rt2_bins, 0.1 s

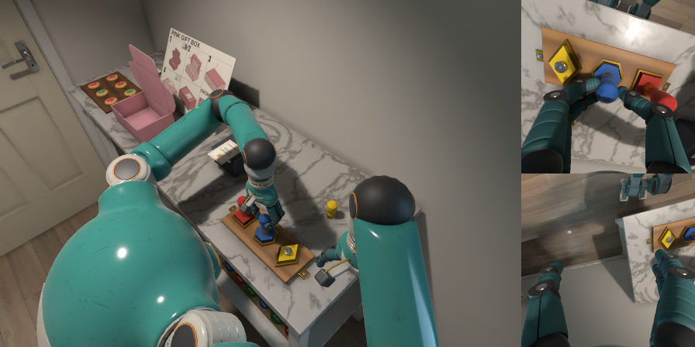R 330 -299 1141, 0 0 -100, 0 100 0, 126, tips 0 -75 146, 12 74 147, -12 74 147. L 344 31 963, -1 -1 -100, -37 93 0, 22, tips 0 20 145, 12 -19 147, -12 -19 146. Base. Camera 89 -449 1702, 33 61 -72, 85 -52 -6

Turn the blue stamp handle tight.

0 128 128 128 128 128 128 0 128 128 128 128 128 128 128 128 128 128 128 129 128 128 128 213 128 132 129 128 124 129 128 125 129 128 128 128
